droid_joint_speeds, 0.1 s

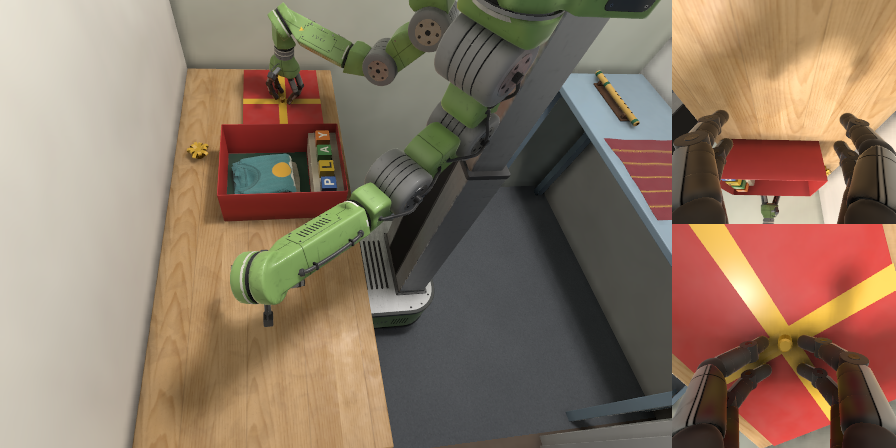R joints 31 -25 48 77 137 123 137, 368 -367 37, 0 0 -100, 86 -50 0, 30, tips 18 -24 147, 18 23 147, -18 23 147, -18 -23 147. L joints 35 -15 76 36 145 144 -86, 433 336 129, 0 -43 -90, 100 0 0, 125, tips 18 71 147, 18 -70 147, -18 -70 147, -18 70 147. Torso joints 782. Base. Camera 399 689 894, -14 -52 -84, -99 11 10

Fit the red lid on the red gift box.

[0.01, 0.04, -0.01, -0.03, 0.01, -0.01, -0.01, 0.79, 0.000, 0.030, -0.010, 0.000, -0.044, -0.012, 0.000, -0.029, -0.011, 0.000, 0.035, -0.014, 0.00, 0.00, 0.00, 0.00, 0.00, 0.00, 0.00, 0.01, 0.000, 0.000, 0.000, 0.000, 0.000, 0.000, 0.000, 0.000, 0.000, 0.000, 0.000, 0.000, 0.000, 0.000, 0.000, 0.00]
